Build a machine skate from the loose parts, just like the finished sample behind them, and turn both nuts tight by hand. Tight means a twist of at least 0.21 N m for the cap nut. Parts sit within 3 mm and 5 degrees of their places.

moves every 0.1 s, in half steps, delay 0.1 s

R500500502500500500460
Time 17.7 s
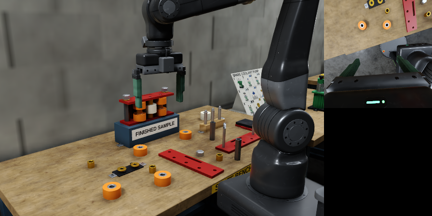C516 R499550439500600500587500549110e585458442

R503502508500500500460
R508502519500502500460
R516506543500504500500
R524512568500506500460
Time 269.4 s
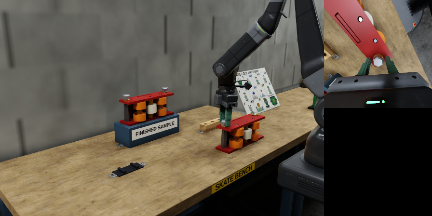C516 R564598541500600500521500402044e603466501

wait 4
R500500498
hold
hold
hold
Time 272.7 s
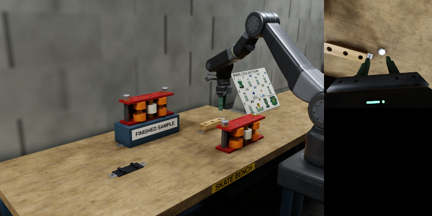C516 R580608633500600499543500590047e600502558

R500534504
R500516496
hold
R500498498
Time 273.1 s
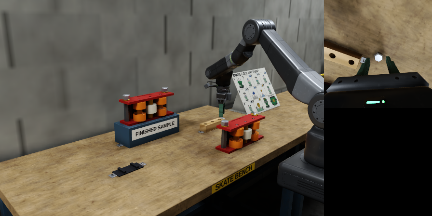C516 R580618637500600500533500594047e598507562

hold
hold
R502504498
R502512498
R502522498
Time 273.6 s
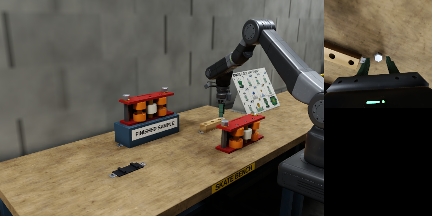C516 R580619637500600500534500594047e598508562

R502528500
R504524500
R502516500500500502500
hold
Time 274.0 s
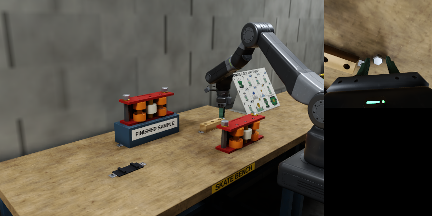C516 R581624637500600500534500594047e598511564

R500500498
R500498498500500500460
R500498498500500500460
R500498498500500500460
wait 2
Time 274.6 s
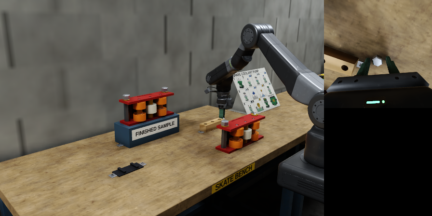C516 R581625638500600500534500594047e598511565

R502498496500500500467
hold
R500498498
hold
